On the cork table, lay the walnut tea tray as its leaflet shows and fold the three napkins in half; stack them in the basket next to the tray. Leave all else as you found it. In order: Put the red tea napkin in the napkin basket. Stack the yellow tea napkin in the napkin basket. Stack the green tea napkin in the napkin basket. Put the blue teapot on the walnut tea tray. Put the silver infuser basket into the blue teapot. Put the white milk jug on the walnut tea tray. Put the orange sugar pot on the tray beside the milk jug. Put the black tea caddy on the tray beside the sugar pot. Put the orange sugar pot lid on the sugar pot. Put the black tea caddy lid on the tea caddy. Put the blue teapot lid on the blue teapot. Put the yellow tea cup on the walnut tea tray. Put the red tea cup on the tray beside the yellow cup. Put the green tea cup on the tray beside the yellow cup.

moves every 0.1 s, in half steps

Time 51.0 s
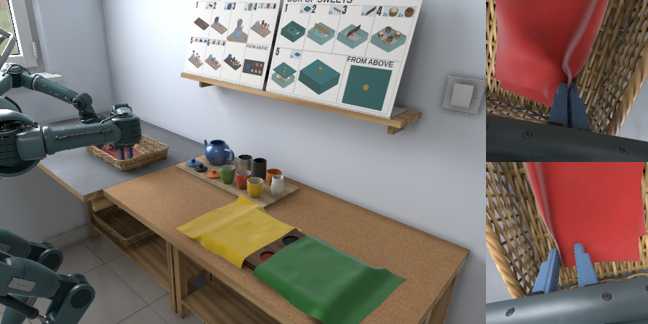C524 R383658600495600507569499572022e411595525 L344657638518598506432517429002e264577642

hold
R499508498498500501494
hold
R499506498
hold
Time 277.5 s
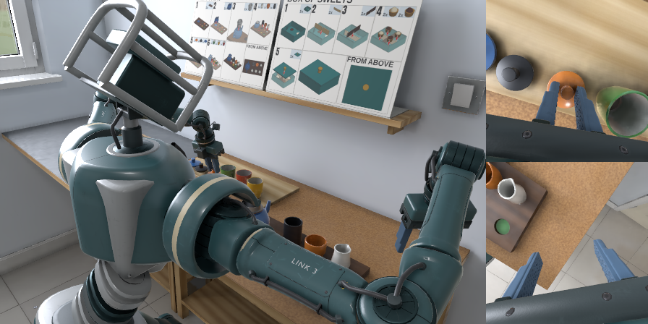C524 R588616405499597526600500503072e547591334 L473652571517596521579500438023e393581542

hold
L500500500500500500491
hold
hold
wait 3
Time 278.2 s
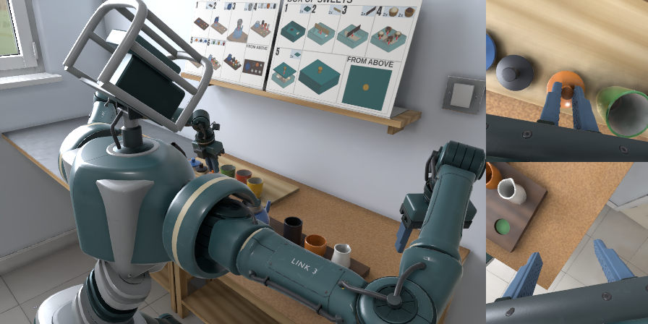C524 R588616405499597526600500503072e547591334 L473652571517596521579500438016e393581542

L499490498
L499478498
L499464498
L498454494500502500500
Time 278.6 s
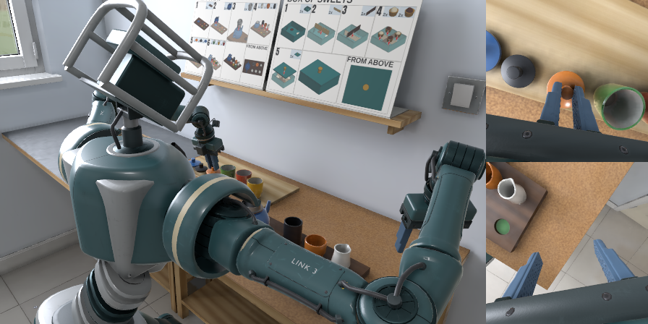C524 R588616405499597526600500503072e547591334 L473647570517596522579500438016e392579542

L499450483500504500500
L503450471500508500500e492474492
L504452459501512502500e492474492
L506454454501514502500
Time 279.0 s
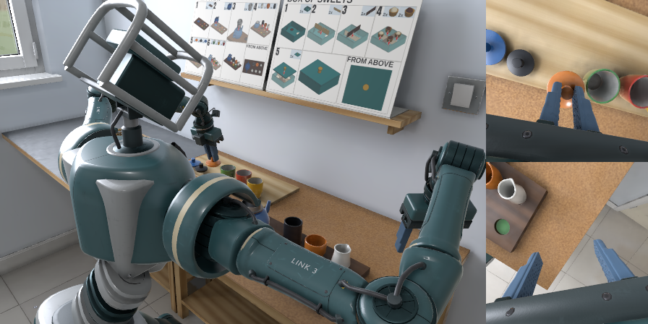C524 R588616405499597526600500503072e547590334 L473637566518596521576500435017e390575540

L511460450500514500500
L515466450500514500500
L526476449500514500500
L537488449498514501500
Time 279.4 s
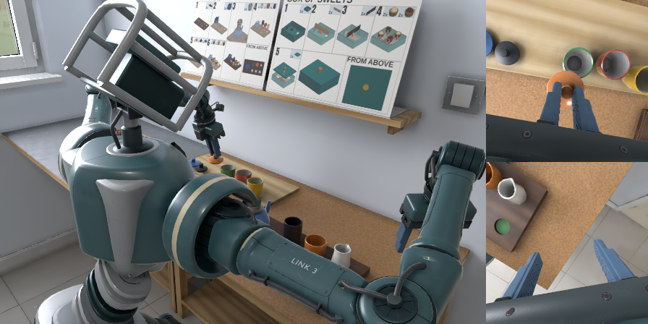C524 R588616405499597526600500503072e546590334 L477629555520596520568501427016e391572540

L541494449498514501500
L543494449500516500500
L545494448499516498500
L546496450499514498500e545484498
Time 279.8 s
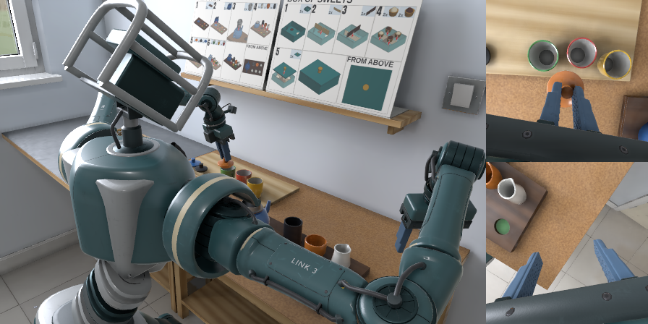C524 R588616405499597526600500503072e546590334 L487627542522596516558500419016e401569540

L544496450500514500500e546480495
L543494449500514500500
L543494449500514500500
L544494450500514500500
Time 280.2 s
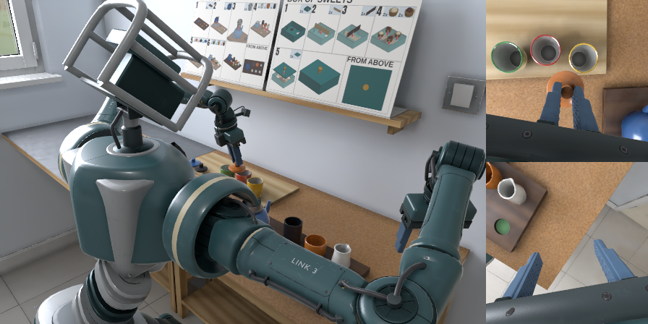C524 R588616405499597526600500503072e546590334 L497626531524596514549501413016e411565539

L543494449500514500500
L543496449499514498500
L543496449499514498500
L541494449500514500500e549488483
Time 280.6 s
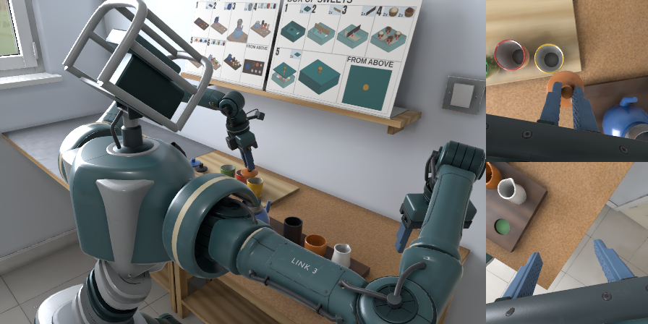C524 R588616405499597526600500503072e546590334 L507625520525596511539500408016e422564537

L543494449500514500500e550488480
L544494450500514500500e550492480
L544494450498516501500
L543494449499516498500
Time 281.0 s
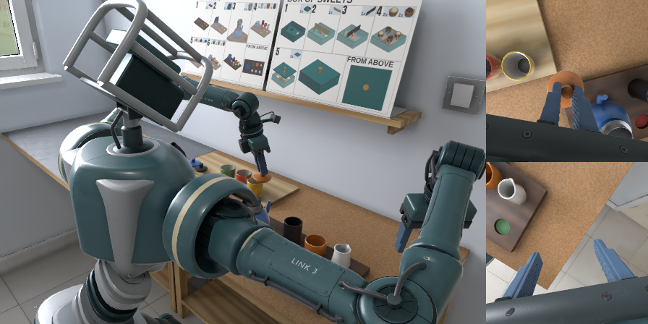C524 R588616405499597526600500503072e547591334 L517624509526596508529500404016e434562533

L541496449499514498500
L540496448500514500500
L540500446500512500500
L537504445500512500500
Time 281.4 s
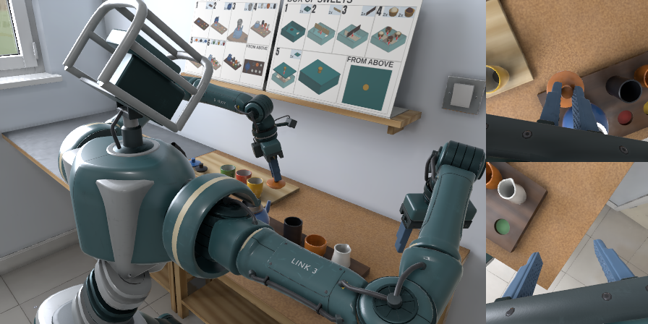C524 R588616405499597526600500503072e547591334 L526623497527596505519500402016e445562527

L534506444500512500500
L534506444499512498500
L534506444499512498500
L534506444500512500500
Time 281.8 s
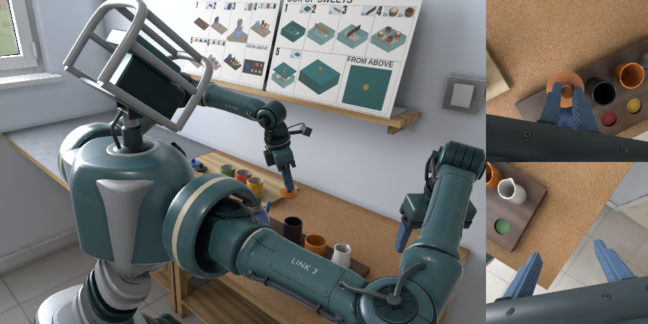C524 R588616405499597526600500503072e547591334 L534624485527596503509500400016e455563521

L534506442500512500500
L534506442499512498500
L534506444499512498500
L533506444500512500500
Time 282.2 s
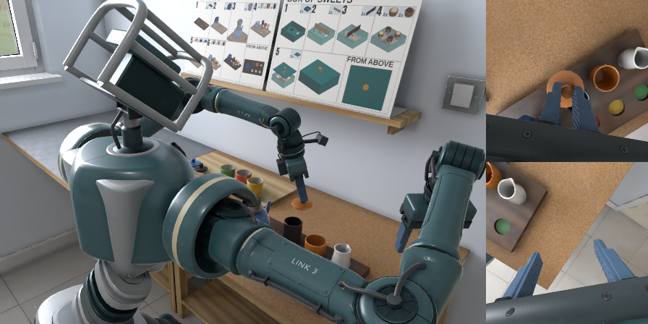C524 R588616405499597526600500503072e547591334 L542626472527596500500500400016e464566512

L527510442500510500500
L522514440500508500500
L514518442
L506522443e521502463
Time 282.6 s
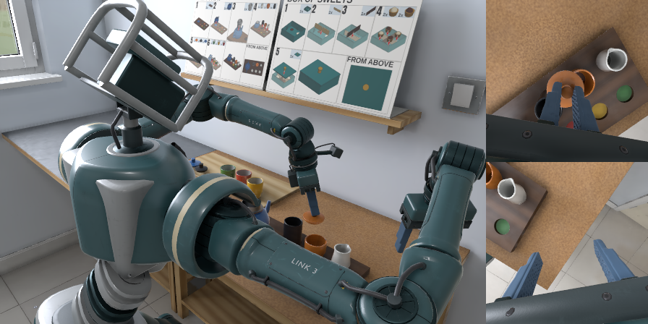C524 R588616405499597526600500503072e547591334 L547629459527596499494500400016e472568503

L501530456e515504474
L500532474e510510487
L497530488e507512495
L498524494e504508498
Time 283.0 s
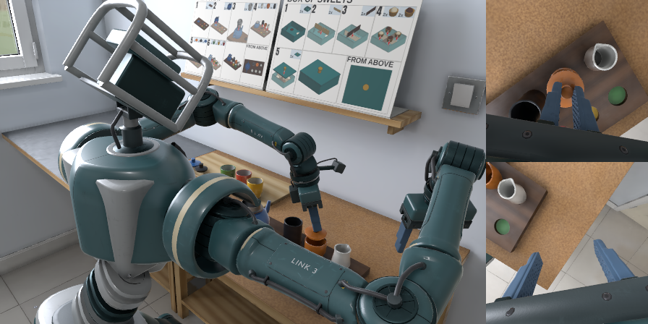C524 R588616405499597526600500503072e546591334 L547635452527596499494500400016e474570499

R500500500 L499514498
hold
hold
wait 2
R500500500500502500500
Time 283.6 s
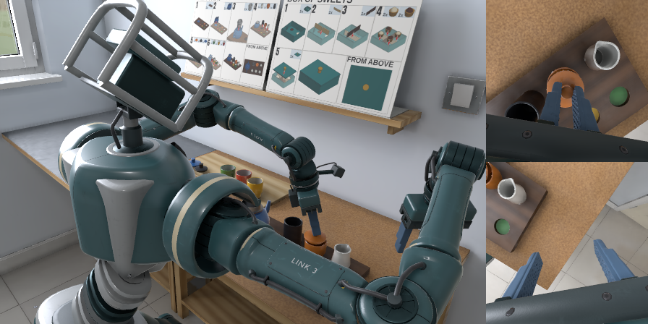C524 R588616405499597526600500503072e546590334 L547637452527596499494500400016e475570499

hold
hold
hold
L501500502
L501502502
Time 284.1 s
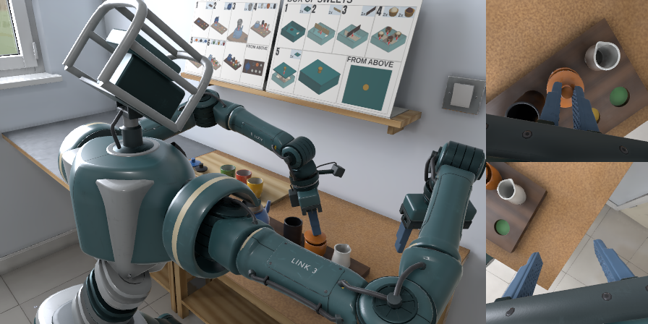C524 R588616405500597526600500502072e546590334 L547637452527596499494500400016e475570499

L503504501
L503504501
L503504501497500499500
L500506500
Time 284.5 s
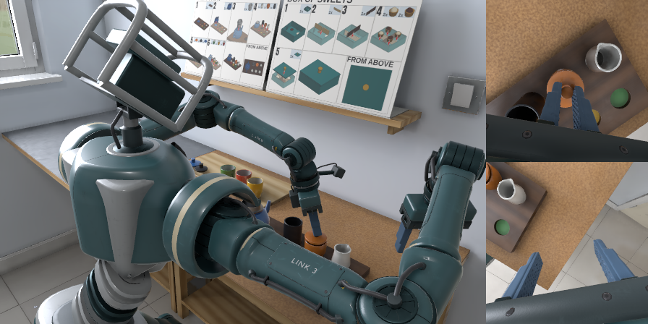C524 R588616405500597526600500502072e546590334 L548638453528596498494499400016e475571499

L500506500500500500500
L500506500
L500506500
L500506500
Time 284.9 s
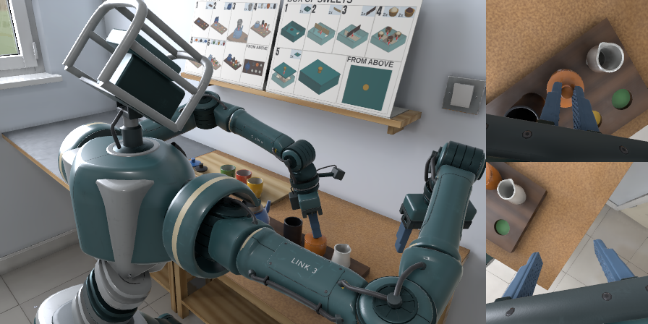C524 R588616405500597526600500502072e546590334 L548640453528596498494500400016e475572499

L500508500
L500508500
L500500500
hold
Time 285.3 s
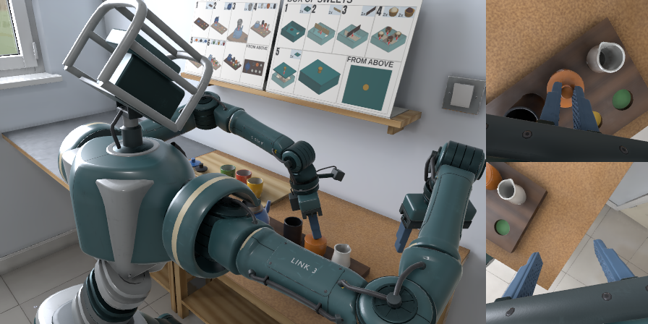C524 R588616405500597526600500502072e546590334 L548640453528596498494500400016e475572499

hold
hold
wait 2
L500500500500500500510
L498500501500500500507
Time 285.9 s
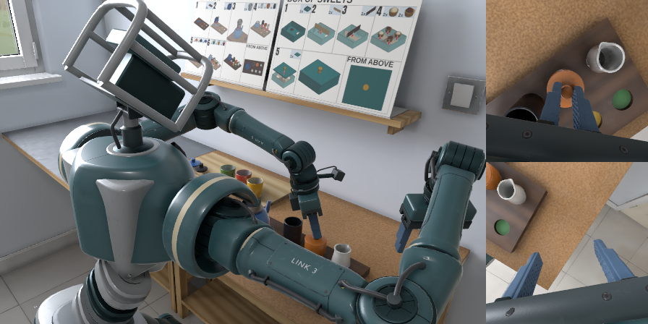C524 R588616405500597526600500502072e546590334 L548640453527596498494500400016e475572499

hold
hold
L502500499500500500510
hold
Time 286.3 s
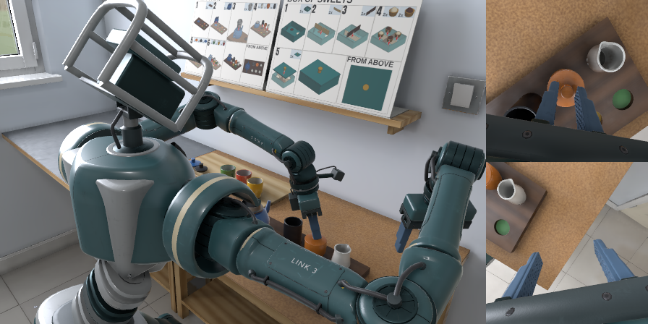C524 R588616405500597526600500502072e546590334 L548640453528596498494500400027e475572499

hold
hold
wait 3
L498496501
L498490501
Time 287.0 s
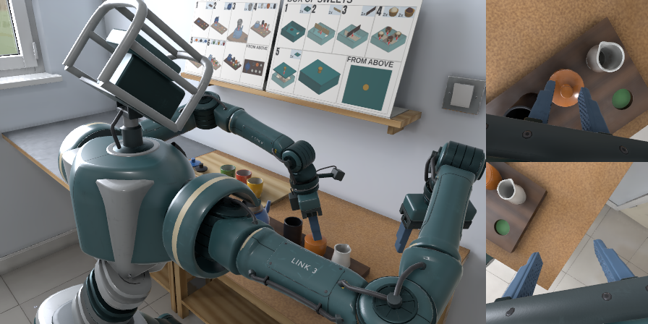C524 R588616405500597526600500502072e546590334 L548640453527596498494500400033e475572499

L500484500
L502480499
L500474500
L500470500
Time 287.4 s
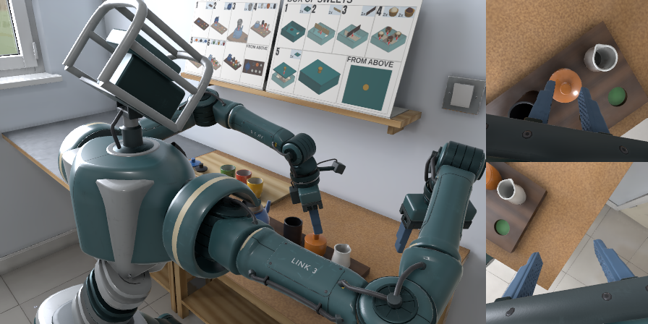C524 R588616405500597526600500502072e546590334 L548635453528596498494500400033e474570499

L500472500
L500474500
L500480500
L500486500
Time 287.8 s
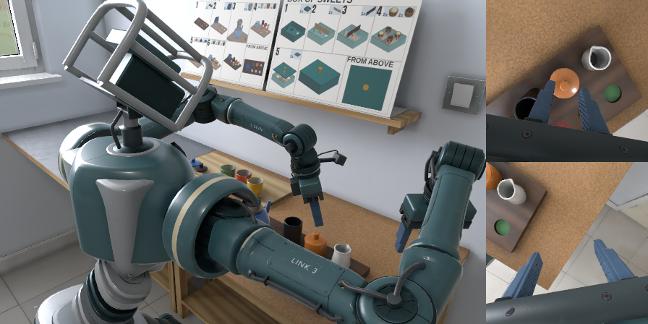C524 R588616405500597526600500502072e546590334 L548630453528596498494500400033e474568499

hold
L500498500
hold
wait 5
L493498509
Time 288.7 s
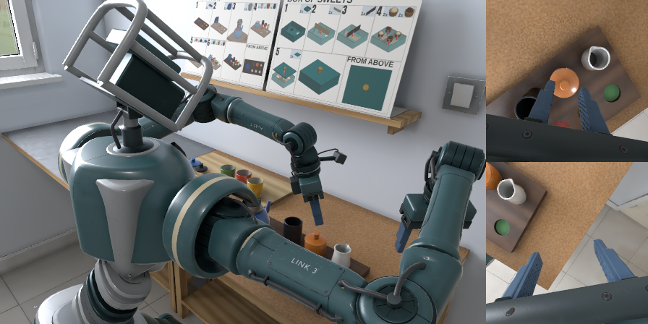C524 R588616405500597526600500502072e546590334 L548629453528596498494500400033e473567499

L485492522
L477486536
L470482546
L462478558
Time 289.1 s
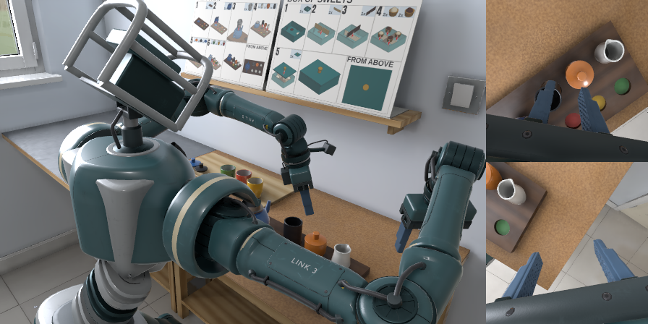C524 R588616405500597526600500502072e546590334 L543626460528596498494499400033e468565506

L456476565500500500503
L455476567
L453478568501498502500
L451488569501488502500
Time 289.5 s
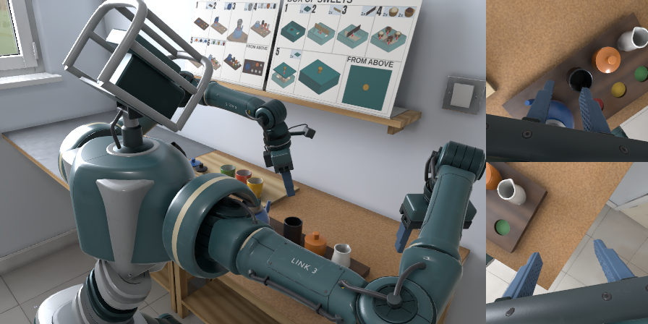C524 R588616405500597526600500502072e546590334 L531621476528596498496499400036e456562519

L451498567500480500500
L449504568501474502500
L447504569501472502500e440488533
L447504569501474502500e437488530
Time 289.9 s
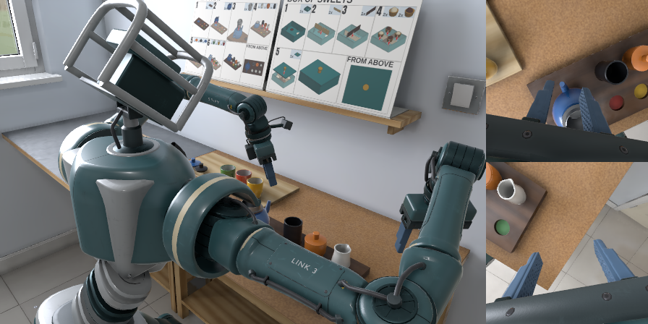C524 R588616405500597526600500502072e546590334 L519621491527596504516499401036e443560528

L447506569501474502500
L447506569501472502500
L449504568500474500500
L446506567500474500500
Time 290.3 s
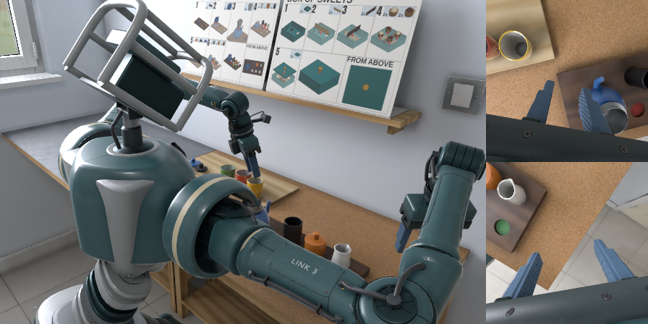C524 R588616405500597526600500502072e546591334 L509622504526596508533499406036e428560534

L447506569501472502500
L447504569501472502500
L446504567501474502500e436506513
L445506570501474502500e437506510
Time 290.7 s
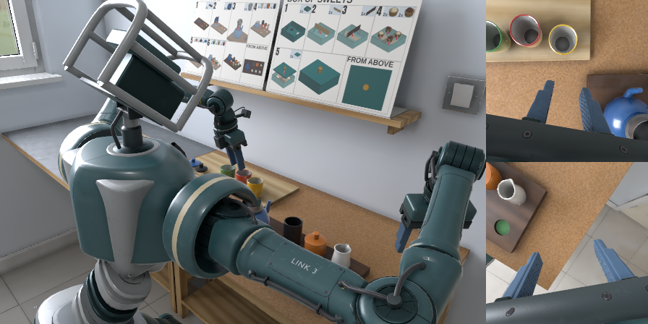C524 R588616405500597526600500502072e546590334 L495624521523596514554500416036e414562538

L447506569500474500500e438512507
L447504569500474500500
L446504567501474502500
L446504567501472502500
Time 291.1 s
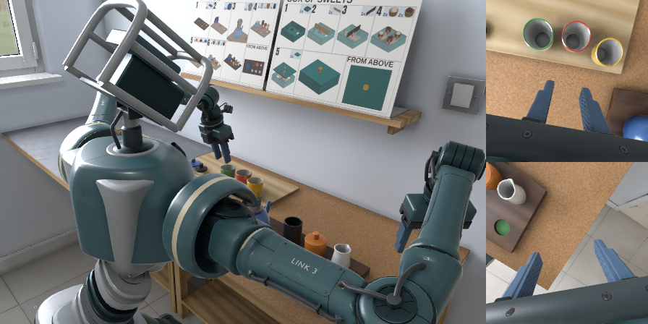C524 R588616405500597526600500502072e546591334 L483625536519596518570500429036e400566539

L446506567501472502500
L446506567500474500500
L447506569500474500500e452514495
L447508569501474502500
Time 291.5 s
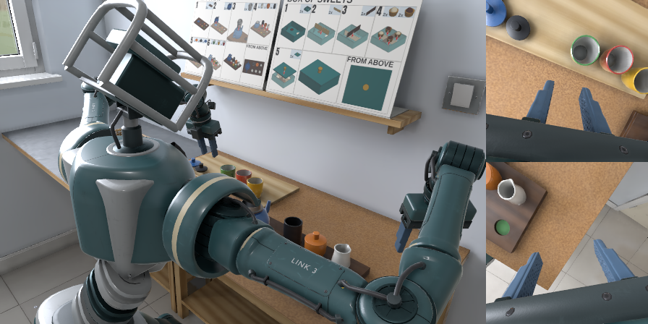C524 R588616405500597526600500502072e546590334 L470626551515597522583500444036e388570538

L452512566501476502500
L464524568500486500500
L476536569
L481542572
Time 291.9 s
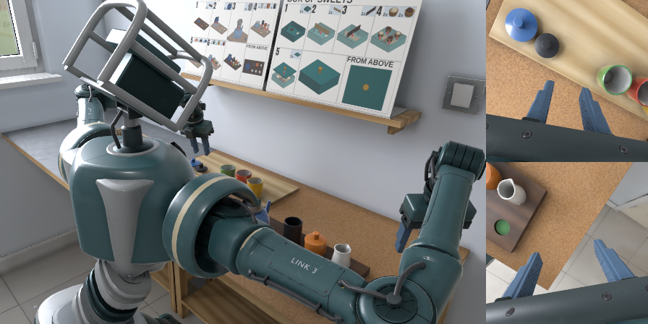C524 R588616405500597526600500502072e546590334 L463632566513597522588500452036e383575538

L484544568
L486540563
L486534554500498500500
L490524542
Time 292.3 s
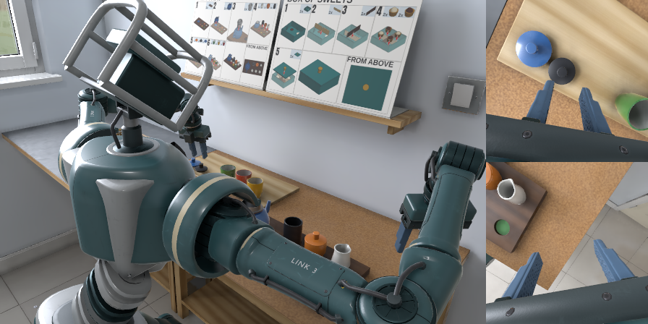C524 R588616405500597526600500502072e546590334 L459641579512597522588500452036e383579539

L494516527e507496501
L498508512e502494499
L500502504
hold
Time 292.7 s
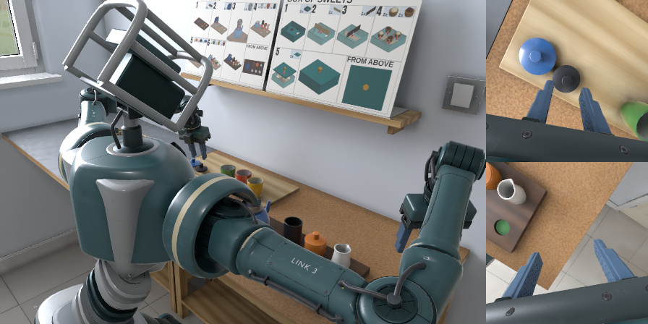C524 R588616405500597526600500502072e546590334 L459642582512597522588500452036e384579539

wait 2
L502502499
L502504499
L501508502
L501510502500500500497
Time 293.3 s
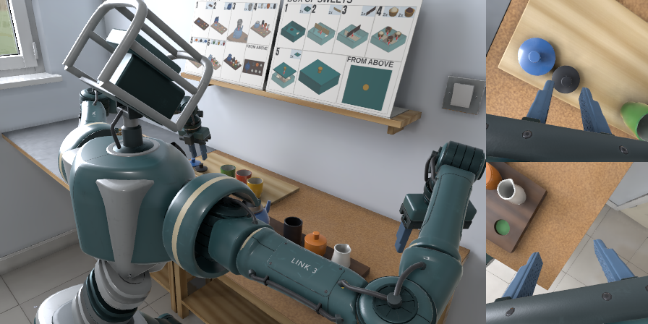C524 R588616405500597526600500502072e546590334 L459643582512597523588500452036e384579540

L501512502
L501512502
L502510504
L503510503
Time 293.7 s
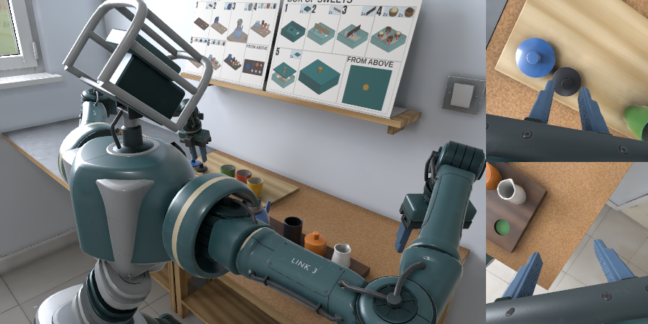C524 R588616405500597526600500502072e546590334 L459646582512597523588500452033e385580540

L503510501
L501510502
L501512502
L501512502
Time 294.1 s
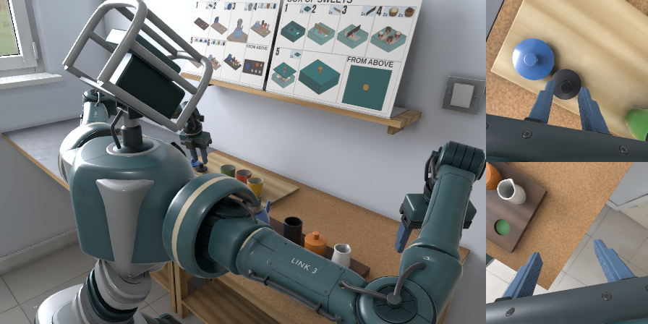C524 R588616405500597526600500502072e546590334 L460648583512597523588500452033e386580540

L502510504502500499497
L502510504
L501512502
L501510502
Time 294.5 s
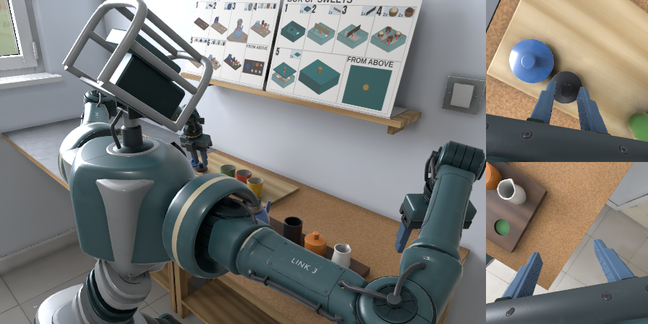C524 R588616405500597526600500502072e546590334 L460651583513596523588500452030e386581541

L503508501
hold
L500502500
hold
hold
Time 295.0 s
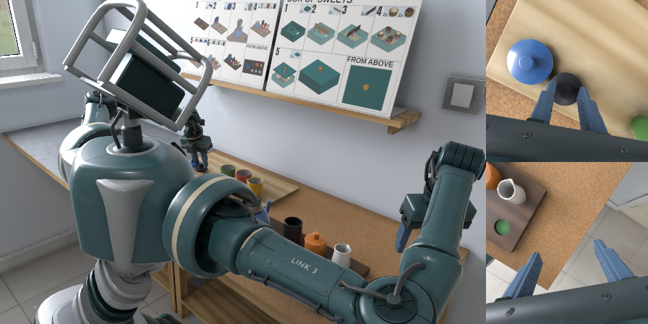C524 R588616405500597526600500502072e546590334 L460652584513596523588500452030e386582541

L500500500500500500491
hold
hold
hold
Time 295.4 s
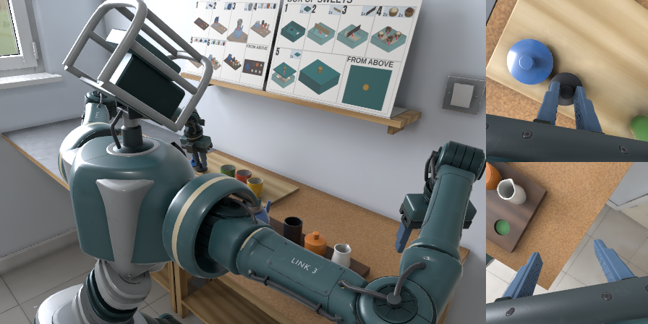C524 R588616405500597526600500502072e546590334 L460652584513596523588500452021e386582541

L500500500500500500492
hold
hold
hold
L500500500500500500492
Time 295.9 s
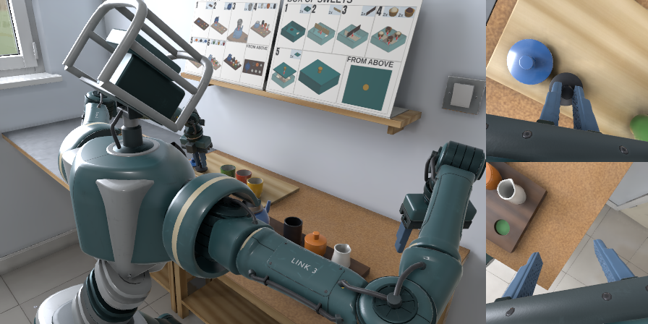C524 R588616405500597526600500502072e546590334 L460652584513596523588500452016e386582541

L500500500500500500492
L500500500500500500492
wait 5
L500490500
L499478498
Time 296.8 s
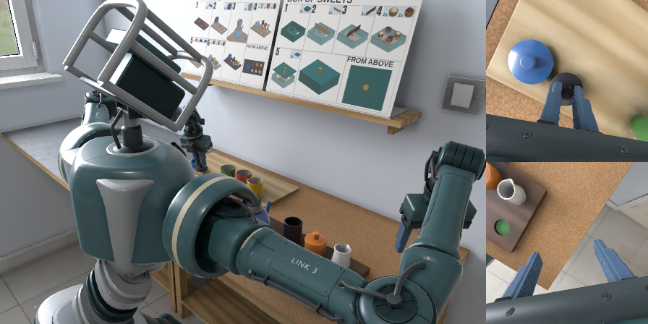C524 R588616405500597526600500502072e546590334 L460650584513596523588500452016e386581541

L499466494
L500458489498502501500
L504454479500506500500
L507456466500508500500
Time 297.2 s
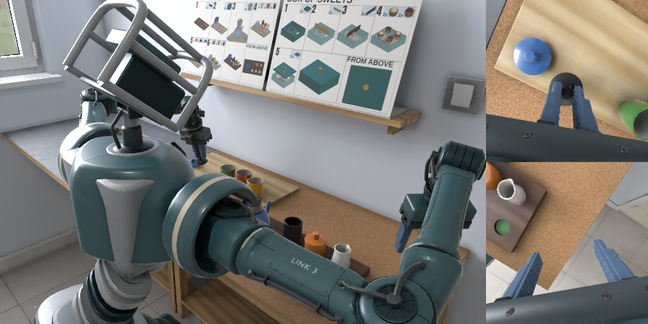C524 R588616405500597526600500502072e546590334 L461641580513596523586500450016e384579540

L511458456500510500500
L513464449498512501500
L514466448498512501500e498482494
L514464448500512500500
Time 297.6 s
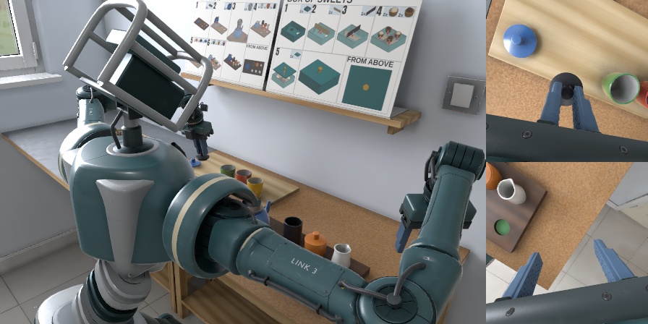C524 R588616405500597526600500502072e546590334 L464633569515596521582500442016e383576539

L516466447500512500500
L519470448500512500500
L528480449500512500500
L537488449500514500500
